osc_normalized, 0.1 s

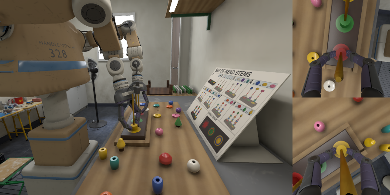R 380 -91 62, 29 -22 -93, -59 -81 0, 21, tips 0 -19 146, 0 19 147. L 382 78 62, 5 -36 -93, -99 -16 0, 21, tips 0 19 145, 0 -19 146. Base. Camera 465 -577 300, -6 97 -25, 100 6 -2

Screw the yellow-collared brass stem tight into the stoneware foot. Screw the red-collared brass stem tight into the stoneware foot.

[0.001, -0.005, 0.001, 0.003, -0.006, 0.180, 0.73, 0.000, -0.038, 0.013, 0.000, 0.057, 0.019, -0.008, -0.003, 0.001, 0.005, -0.009, 0.177, 0.87, 0.000, 0.038, 0.006, 0.000, -0.057, 0.013, 0.000, 0.000, 0.000]
